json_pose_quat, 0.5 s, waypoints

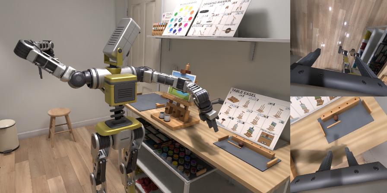R -483 -355 145, -13 -44 -89, -96 27 1, 40. L 381 315 330, 0 0 -100, 0 -100 0, 110. Base. Camera -1106 499 612, 80 -52 -29, -54 -84 3
{"right": {"position": [-0.483, -0.355, 0.145], "rotation": [0.191, 0.590, -0.772, 0.137], "gripper": 0.040}, "left": {"position": [0.381, 0.315, 0.330], "rotation": [0.000, -1.000, -0.001, -0.001], "gripper": 0.110}, "base": [0.000, 0.000, 0.000]}

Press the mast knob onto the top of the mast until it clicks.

{"right": {"position": [-0.482, -0.355, 0.146], "rotation": [0.192, 0.590, -0.772, 0.137]}, "left": {"position": [0.382, 0.315, 0.329], "rotation": [0.000, -1.000, -0.001, 0.000]}, "base": [-0.111, 0.001, -0.004]}
